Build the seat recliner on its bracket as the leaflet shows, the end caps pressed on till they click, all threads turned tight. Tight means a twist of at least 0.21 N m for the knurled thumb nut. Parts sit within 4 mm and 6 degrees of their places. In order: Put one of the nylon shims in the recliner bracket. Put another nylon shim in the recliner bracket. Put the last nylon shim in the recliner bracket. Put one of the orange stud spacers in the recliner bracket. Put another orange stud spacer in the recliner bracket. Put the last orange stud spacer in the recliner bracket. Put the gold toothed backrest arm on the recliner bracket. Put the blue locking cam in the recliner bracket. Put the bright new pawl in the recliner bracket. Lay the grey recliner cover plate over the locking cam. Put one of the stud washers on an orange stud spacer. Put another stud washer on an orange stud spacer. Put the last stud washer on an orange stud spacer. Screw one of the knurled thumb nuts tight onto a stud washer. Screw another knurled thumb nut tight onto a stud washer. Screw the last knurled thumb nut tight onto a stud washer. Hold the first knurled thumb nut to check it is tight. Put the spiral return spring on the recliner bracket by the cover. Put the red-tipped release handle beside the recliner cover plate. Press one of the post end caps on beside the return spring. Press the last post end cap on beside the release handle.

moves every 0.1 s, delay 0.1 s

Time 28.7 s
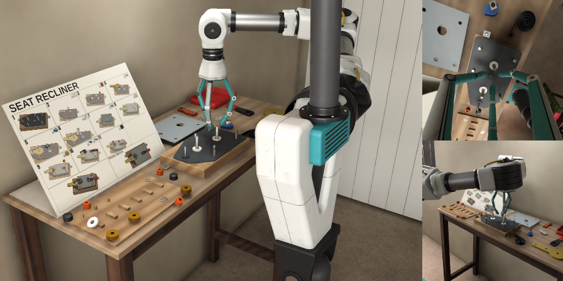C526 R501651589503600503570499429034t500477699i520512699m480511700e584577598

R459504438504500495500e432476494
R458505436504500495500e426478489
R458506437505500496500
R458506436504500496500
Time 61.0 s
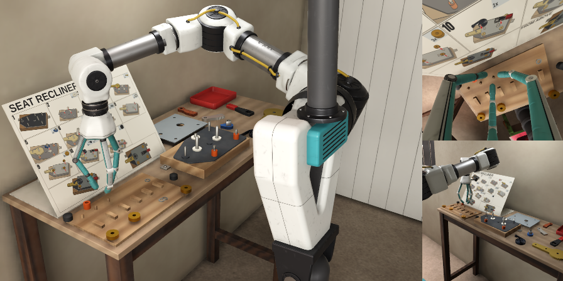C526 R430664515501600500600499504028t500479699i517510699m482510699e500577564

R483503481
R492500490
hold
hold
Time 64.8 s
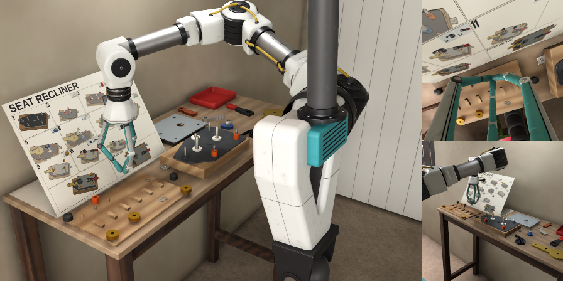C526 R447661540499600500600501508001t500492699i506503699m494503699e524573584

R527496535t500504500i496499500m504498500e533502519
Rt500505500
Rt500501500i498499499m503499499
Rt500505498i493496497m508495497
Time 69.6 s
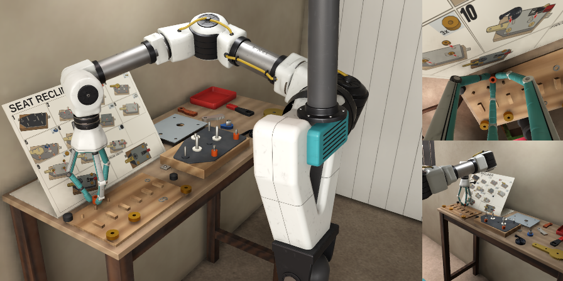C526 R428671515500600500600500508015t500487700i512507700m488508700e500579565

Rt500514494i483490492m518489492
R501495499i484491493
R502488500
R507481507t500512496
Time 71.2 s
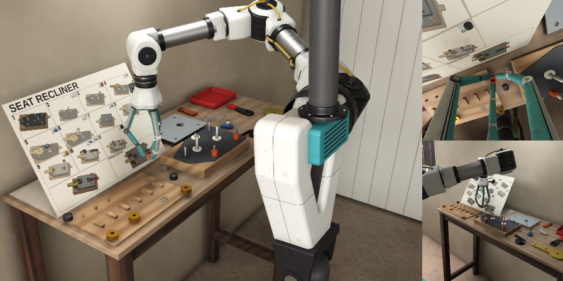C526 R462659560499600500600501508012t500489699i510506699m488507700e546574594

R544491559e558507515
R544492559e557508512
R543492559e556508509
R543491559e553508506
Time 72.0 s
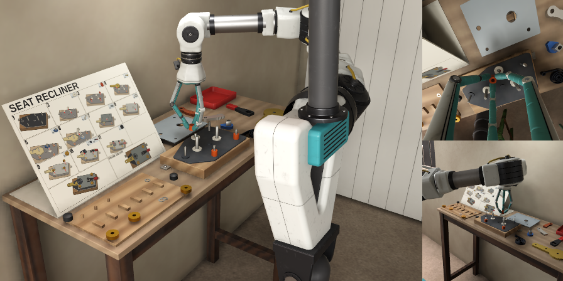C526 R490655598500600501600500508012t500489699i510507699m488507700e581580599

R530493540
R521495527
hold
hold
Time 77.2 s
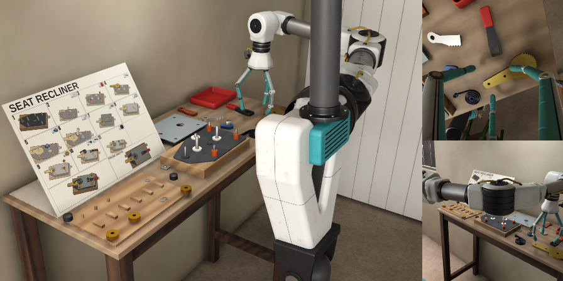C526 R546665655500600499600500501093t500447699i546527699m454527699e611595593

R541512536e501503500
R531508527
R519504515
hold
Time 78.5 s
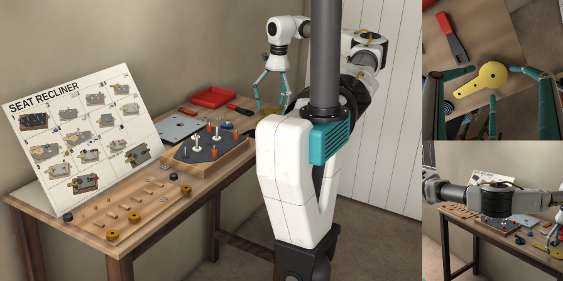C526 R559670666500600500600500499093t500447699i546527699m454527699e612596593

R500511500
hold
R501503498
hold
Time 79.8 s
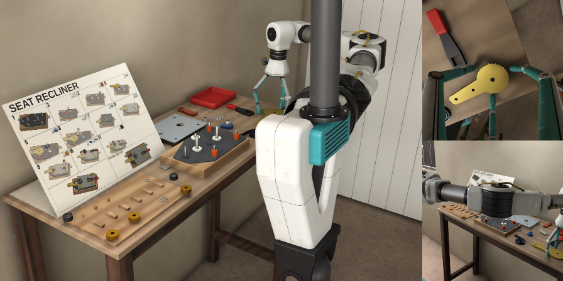C526 R559674666500600500600500498093t500447699i546527699m454527699e612596593

hold
hold
Rt500505500i496497500m504497500
hold
Rt500505500i496497500m504497500
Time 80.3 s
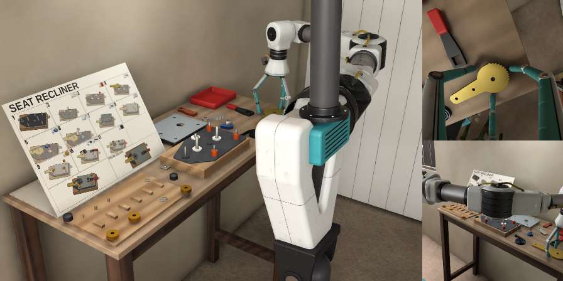C526 R559673666500600500600500498086t500451699i543524699m457525699e612596593

Rt500505500i495498500m504498500
Rt500505500i495498500m504498500
Rt500505500i496498500m504498500
Rt500505500i499500500m504498500
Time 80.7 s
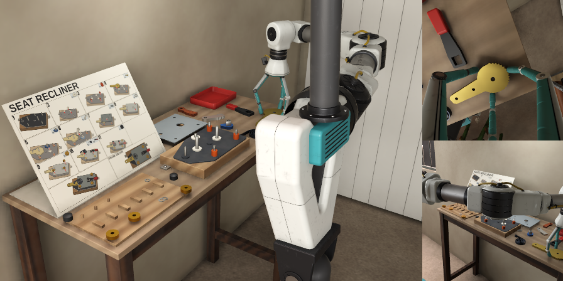C526 R559673666500600500600500498075t500457699i539522699m461522699e612596593

Rt500505499i493496499m507496499
Rt500516497i479488496m520488496
Rt500526494i466480491m533481491
R500495498t500528494i463479490m537480490
R500488496
R494480489m537480490
R485473478
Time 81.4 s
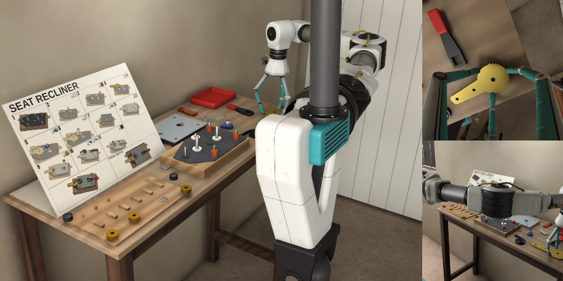C526 R558672666500600500600500498072t500460699i537521699m462522699e612596593

R475470464i464481490
R468469454500501500500
R463470448
R461471445
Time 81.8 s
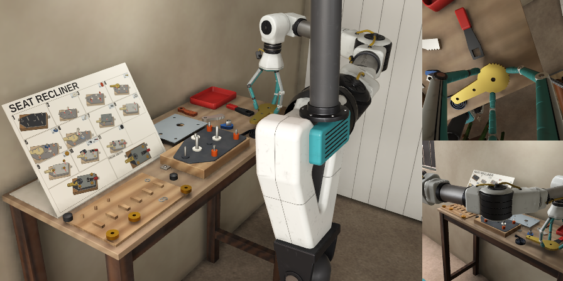C526 R549663654500600501600500497072t500460699i537521699m462522699e615596592

R461473444499501500500
R460473444
R460475444i463482490
R460477444499501500500
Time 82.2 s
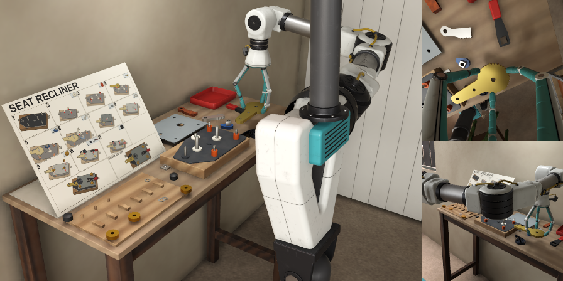C526 R536656637500600502600500497072t500460699i537521699m462522699e613594592

R460481443
R460484442499502501500
R460488442
R459491442m538480490
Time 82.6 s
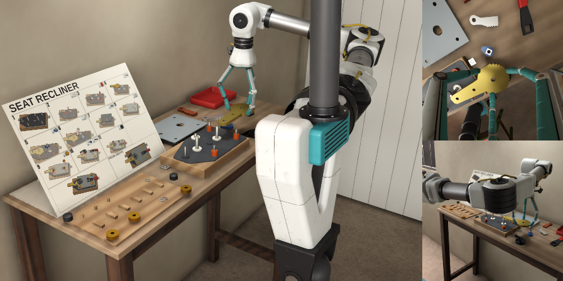C526 R522651620500600502600500495072t500460699i537522699m461522699e607592594

R459494442e472478505
R458496442498501501500e470474505
R459496441
R459497441499502501500
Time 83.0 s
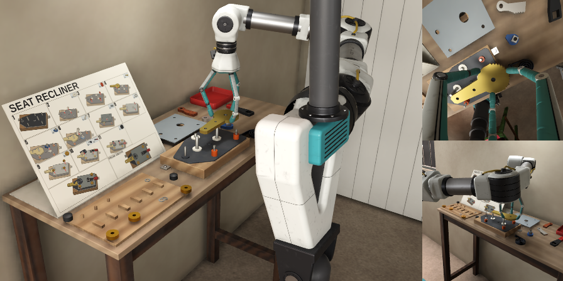C526 R509651602500600501600500494072t500460699i537522699m461522699e597584597

R460497443m539480489
R461497445
R466497450499501500500
R473498460e468488500
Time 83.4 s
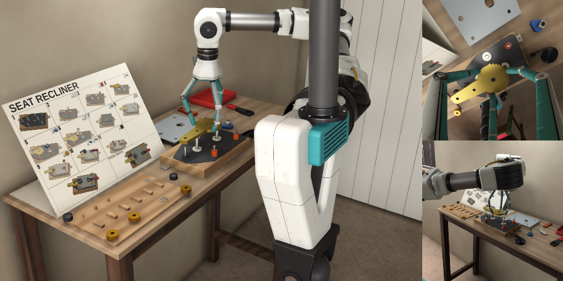C526 R496651585500600502600500493072t500460699i537522699m462522699e583579598

R481497472
R490497484
Rt500525495i463482490m539481489
R499497497499500501500
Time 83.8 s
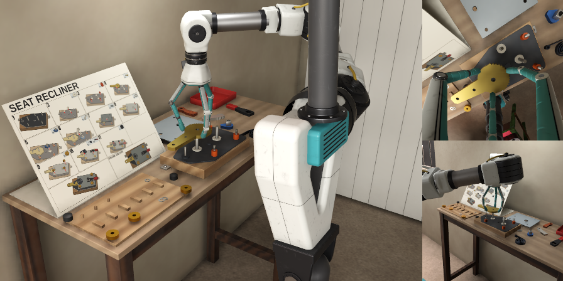C526 R491651578501600501600500492072t500460699i537522699m462522699e577576598

hold
R501496498499500501500
hold
R500499498498500501500
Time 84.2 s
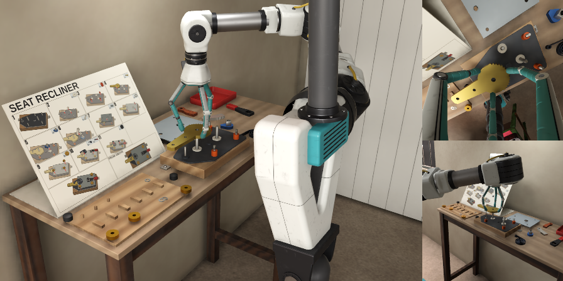C526 R491651578500600501600500492072t500460699i537522699m462523699e577576598

R500505499497500501500
R499509499
R500511499498500501500i462482490
R500510499
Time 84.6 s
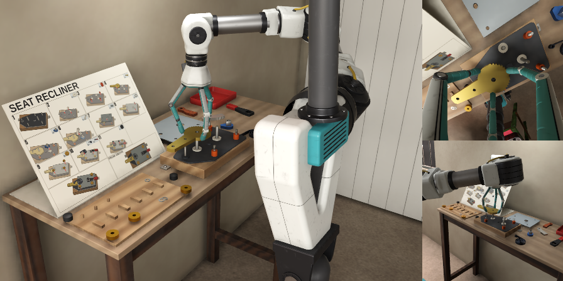C526 R490654578499600498600501492072t500460699i537522699m462523699e578578599

R500509498
R500511498
R500516498
R500518498
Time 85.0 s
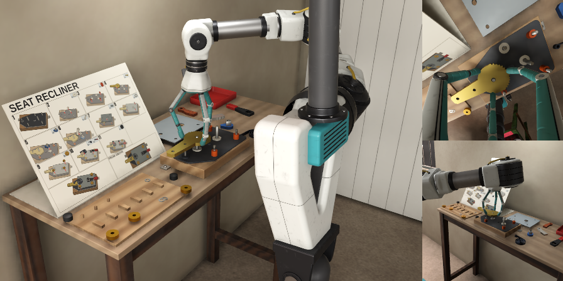C526 R490658578499600498600501492072t500461699i537523699m462523699e577580599

R500516498
R500511498t500524495i462483490m539481489
R500505498
hold
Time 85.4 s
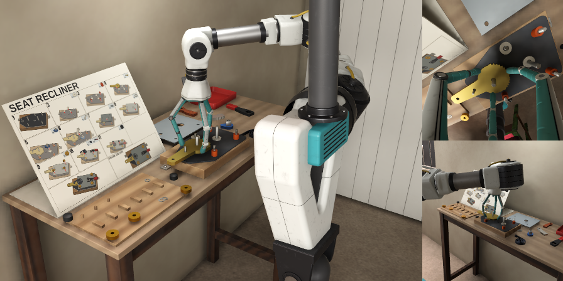C526 R490664578499600498600501492072t500461699i537523699m462523699e577582599

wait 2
R500499498500500500500t500518496i471487493m530486493
Rt500506499i490496499m510495499
Rt500499500i501500500m499500500
Ri501500500m499500500
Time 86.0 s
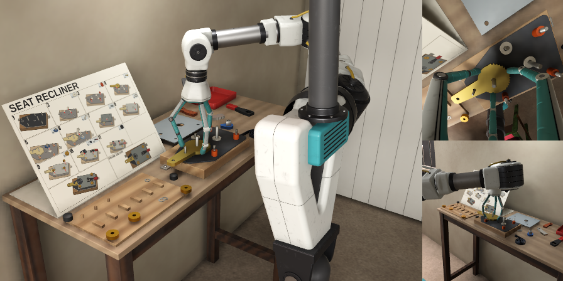C526 R490664578499600498600501492074t500460699i538524699m461524699e577582599

Rt500498500i501500500m498500500
Rt500498500i501501500m498501500
Rt500492500i504502500m495502500
Rt500492500i506503500
Rt500494501i504501500m498501500
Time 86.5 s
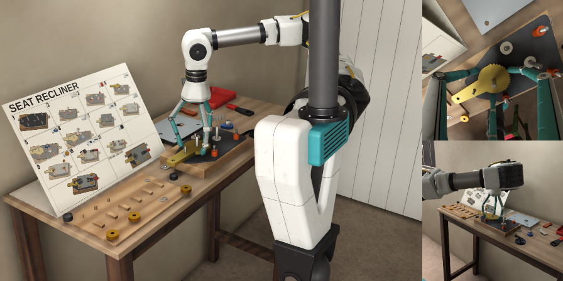C526 R490664578499600498600501492084t500454699i542526699m457526699e577582599

Ri501499500m501499500
Rm501499500
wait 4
R501499499
hold
hold
R500488499
R500475499
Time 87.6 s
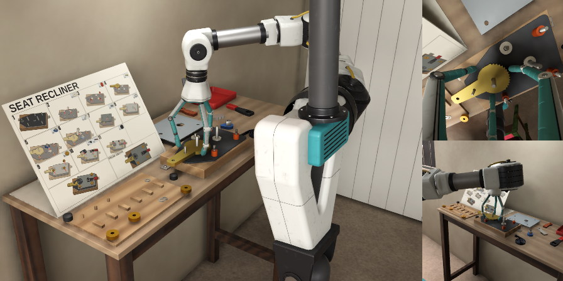C526 R490664578499600498600501492088t500450700i544525699m456525699e577582599

R500461500e505487497
R502455503500501500500t500503500i497499500m502499500e507484496
R507462513500507500500t500508500i493496500m507496500e513490497
R513475527500513500500t500512500i489494500m510494500
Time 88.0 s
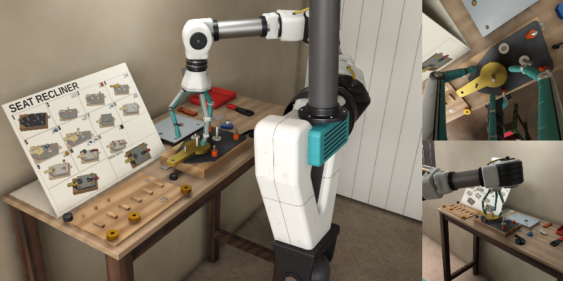C526 R490653579499600498600501492085t500452700i542525699m457525699e579577598

R519489542500521500500t500512500i490494500m510494500
R524498554501525499500t500512500i490494500m510494500
R527504561501528499500t500505500i491495500m510495500
R528507564501529499500t500505500i496498500m504498500
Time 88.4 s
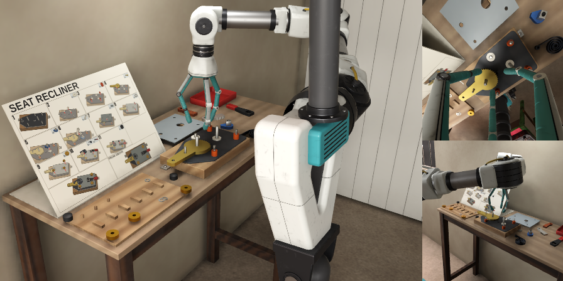C526 R496649593498600498595501470055t500467700i530517699m470517700e588580598

R529510564501530499500t500502500e524512498
R529514563501530499500t500510498i492495498m509495498e521511498
R528518562502529499500t500501500i498499500m502499500e518510498
R527523560501528499500t500507498i492495498m508495498
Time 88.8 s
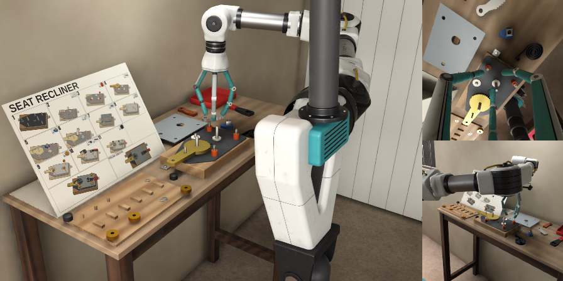C526 R506653613499600499581500441040t500474699i523513698m477514699e595584597

R526528558501527499500t500496501i503502501m497502501
R523531553501526499500m497501501
R518530539501519499500
R511527524502512500500
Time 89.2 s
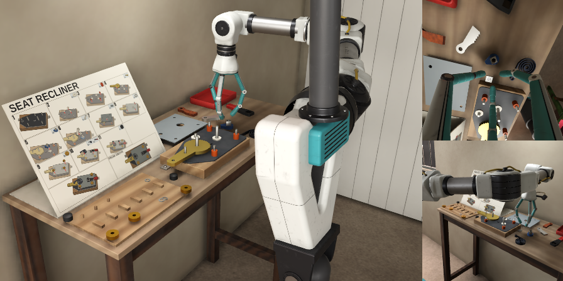C526 R514662632500600499559499420044t500471699i524514699m476514699e597588597

R506519511
hold
hold
hold
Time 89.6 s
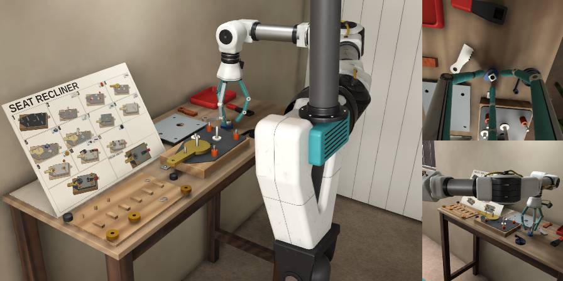C526 R516669637500600500554500416045t500471700i525514699m475514700e597590598

hold
R500504499
R500510500
R500513500
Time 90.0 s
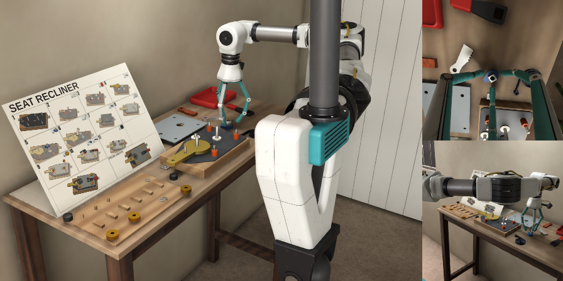C526 R516670637500600500554500416045t500471700i525514699m475514700e597590598

R500512499
R501507498
R501503498500500500500
hold
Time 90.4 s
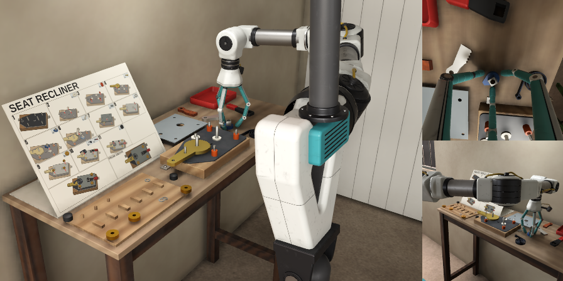C526 R516673637500600500554500416045t500471700i525514699m475514700e597591598

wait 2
Rt500503500i498499500m503499500
Rt500505500i496498500m505498500
Rt500505500m505497500
Rt500505500i497498500m505497500
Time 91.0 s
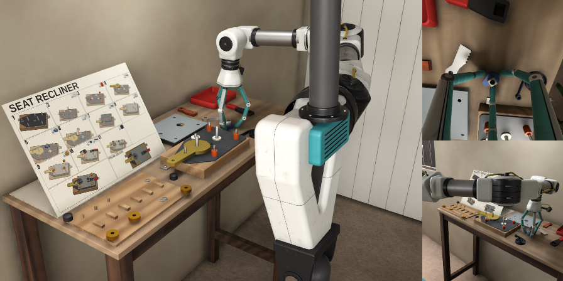C526 R516674637500600500554500416038t500475700i522513699m478513700e597591598

Rt500505500i497498500m504497500
Rt500505500i497498501m505497500
Rt500501500i497498501m500500499
Rt500502499i499499500m503498499
Rt500510497i490494496m512493496
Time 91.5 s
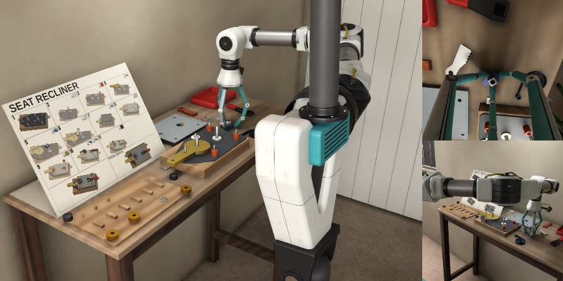C526 R516673637500600500554500416032t500478700i519511700m481511700e597591598

Rt500518494i480488492m522487492
R500497498t500522492i475485489m527484488
R500491497t500518494i479488492m523485491
R499484495500498500500t500514496i484491494m518486493
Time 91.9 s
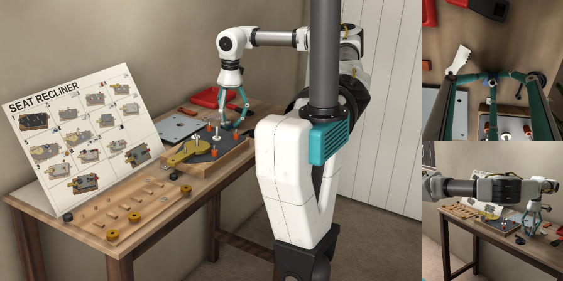C526 R516673637500600500554500416027t500481699i517510699m483512699e597591598

R497475484500490500500m517485493
R494469471500481500500
R490466456500472500500t500515495i483490493m519484492e504490497
R488465447500466500500t500517494i480489492m522483491
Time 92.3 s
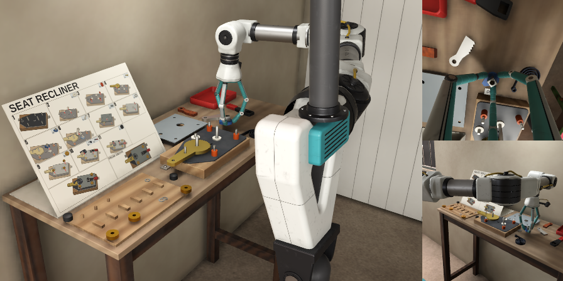C526 R515665630500600500567500425027t500481699i517510699m483511699e598589597

R487466441500463499500t500519493i478488491m524482489
R487467439500463499500t500521493i477487491m525481489
R487471438499463499500
R487475441499464500500i478486491
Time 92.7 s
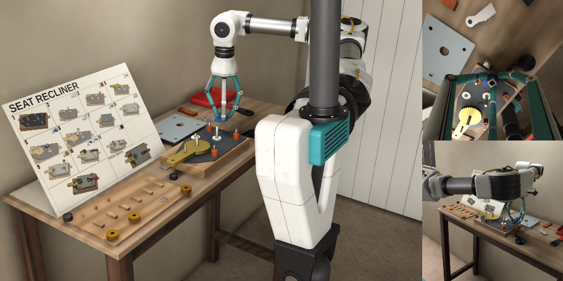C526 R510655612500600501591500458027t500481699i516510698m483511699e598586597

R489482449499467500500
R492489460499471500500
R496494475499481500500
hold
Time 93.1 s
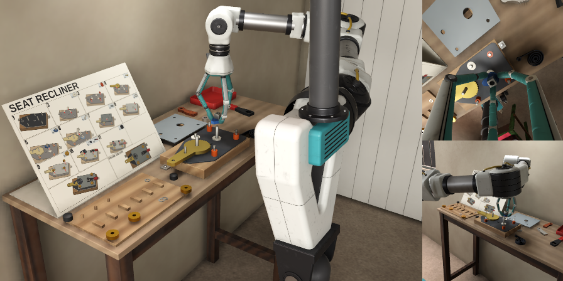C526 R506651598500600500599500490027t500481699i516510698m483511699e595584597

R500498494500496500500
hold
hold
Rt500520494i478487491m524480489
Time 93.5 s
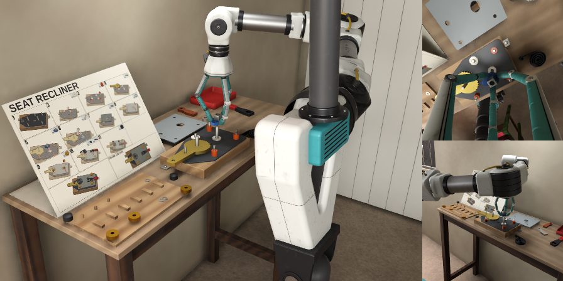C526 R506651597500600500600500493027t500481699i516510698m483511699e595584597

R500499499e501497499
R500504500499500500500
R499510501498499501500
R499513501
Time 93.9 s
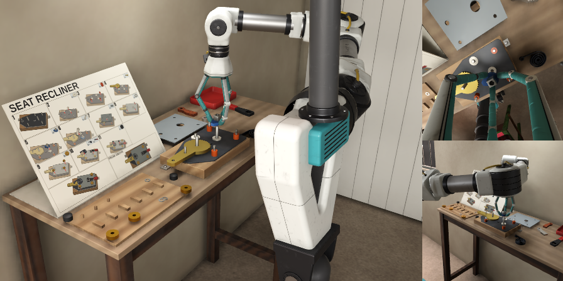C526 R506652597500600499600500494027t500480699i515510698m482510699e595583597

R500515500
R500520499499500500500
R500525498
R500525498
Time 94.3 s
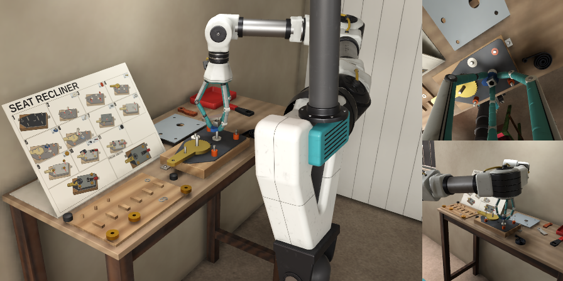C526 R506659597500600498600500494027t500480699i515510698m482510699e595585597

R500520498
R500512498
hold
hold
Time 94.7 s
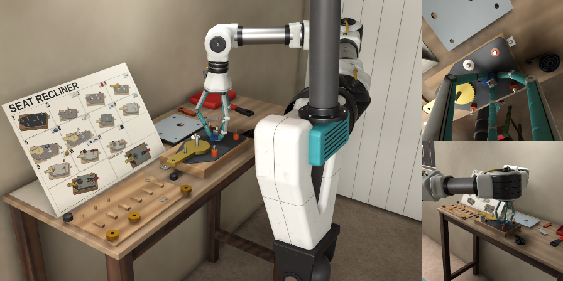C526 R506664597500600498600500494027t500480699i515510698m482510699e595587598

hold
Rt499515495i484490494m519485492
Rt500505499i495496498m506495498
Rt500499500i501500500m499500500
Rt500499500i501501500m499501500
Rt500498500i501501500m499501500
Rt500498500i501501500m498501500
Rt500495500i504502500m496502500
Ri505502500
Rm498501500
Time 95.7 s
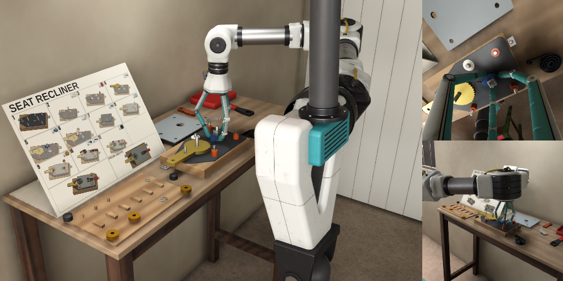C526 R506664597500600498600500494037t500475699i520513699m477513700e595587598

Ri502501501
Ri501500501
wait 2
R501487499
R501474499
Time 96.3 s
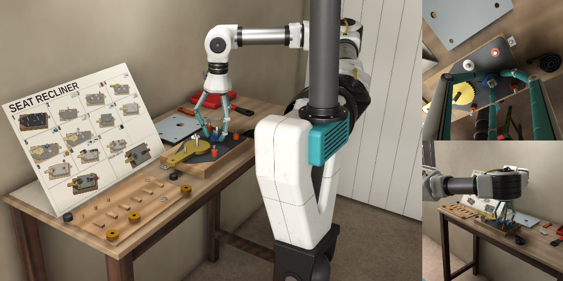C526 R506664597500600498600500494042t500473699i523514700m476514700e595587598

R500460500
R500455502t500502501i498499500m502499500
R497465512501497500500t500504499i493496498m506496498e496490499
R495481524501495500500t500501500i499499500m502499500e493493500
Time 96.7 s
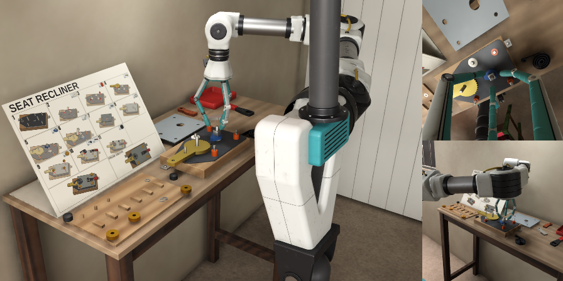C526 R506652599499600498600501494037t500475699i521512699m478513699e595584597

R492500541501492500500e489498502
R489514553501489500500t500499501e485501503
R488521562501488500500
R487524566501487500500
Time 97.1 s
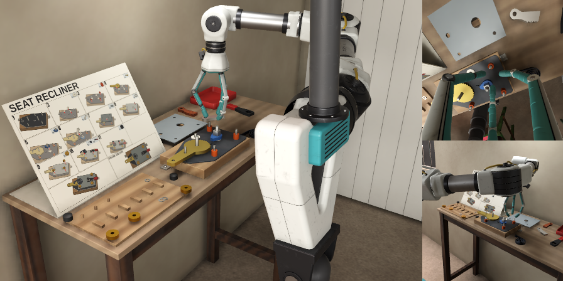C526 R503654614500600498600500505037t500475700i522512700m479512700e591583598

R487525567502487500500
R487525567502487500500
R488524566503487501500
R488523562503487501500
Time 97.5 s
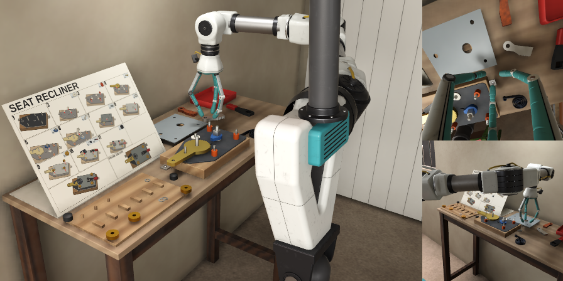C526 R499662636500600498598500519037t500475700i522512700m479512700e580585600

R490519552502489501500
R493514539502492501500
R496508524
R498503511
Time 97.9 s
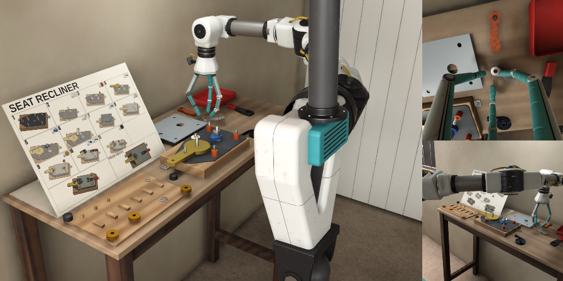C526 R497668651500600499596500529037t500475700i522512700m479512700e571588601

R499500503502499500500
hold
hold
hold
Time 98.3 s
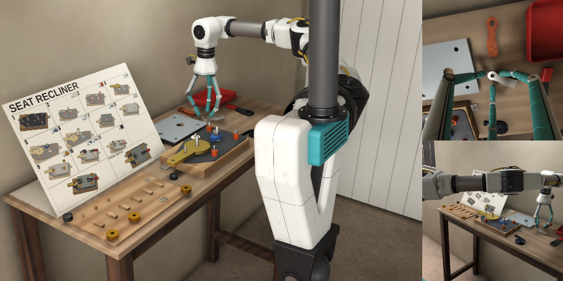C526 R496668652500600501595500530037t500475700i522512700m479512700e571588601

R500505499500500500500
R500510500499499500500
R500514500
R500512500
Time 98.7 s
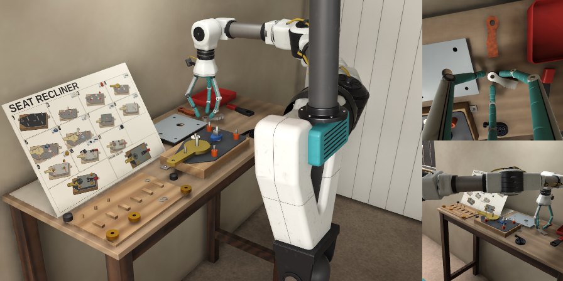C526 R496671652500600500595500530037t500475700i522512700m479512700e570590601

R501508499
hold
hold
hold
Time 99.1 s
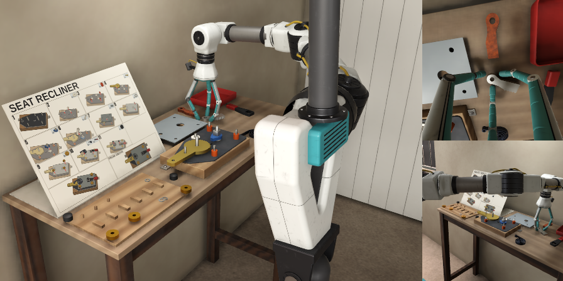C526 R496674652500600500595500531037t500475700i522512700m479512700e570591601

Rt500503500i497499500m502498500
Rt500506500i495498500m504497500
Rm504497500
Rt500506500i496497500m505498500
Rt500505500i496497500m505498500
